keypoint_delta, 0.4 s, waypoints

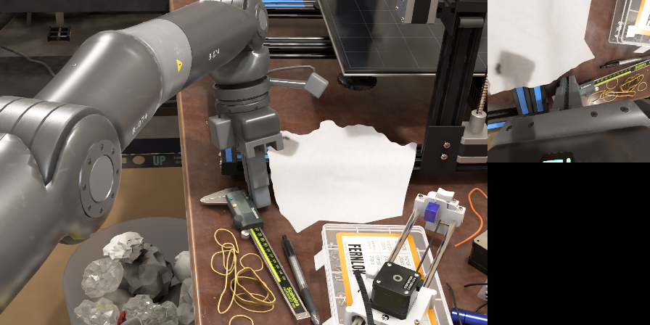R 43 619 825, 19 95 -24, 31 -29 -90, 4. Camera 636, 2 57 82, 100 -4 0

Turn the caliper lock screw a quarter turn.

R497501499498504510507494483
